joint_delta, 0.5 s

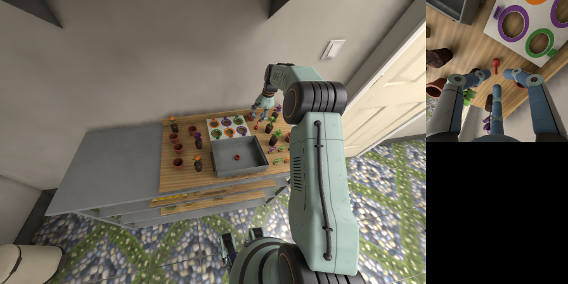R joints 15 46 57 3 68 -16, 610 -165 109, 0 1 -100, 100 0 0, 28, tips 0 -22 146, 19 11 147, -19 11 147. Torso joints 247. Base. Camera 48 198 668, 60 -10 -79, -16 -99 0

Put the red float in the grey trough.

R498519519495460497490t500504500i496497500m504497500 B500500500
